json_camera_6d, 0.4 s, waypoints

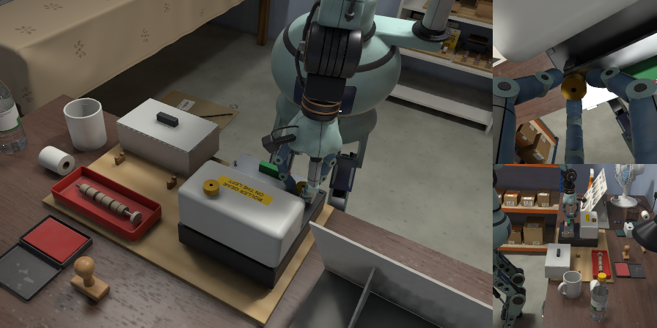R 100 39 775, -9 81 58, -5 -59 81, 27, tips 0 -22 146, 18 12 147, -19 10 146. Base. Camera 648, 5 -76 -65
{"arm": {"position": [0.100, 0.039, 0.775], "rotation": [-0.995, -0.045, -0.091, -0.046, -0.590, 0.806], "gripper": 0.027, "thumb": [0.000, -0.022, 0.146], "index": [0.018, 0.012, 0.147], "middle": [-0.019, 0.010, 0.146]}, "base": [0.000, 0.000, 0.000]}

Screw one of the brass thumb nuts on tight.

{"arm": {"position": [0.101, 0.033, 0.770], "rotation": [-0.806, 0.288, -0.517, -0.585, -0.518, 0.624], "gripper": 0.030, "thumb": [0.000, -0.022, 0.146], "index": [0.020, 0.011, 0.147], "middle": [-0.020, 0.011, 0.146]}, "base": [0.000, 0.000, 0.000]}
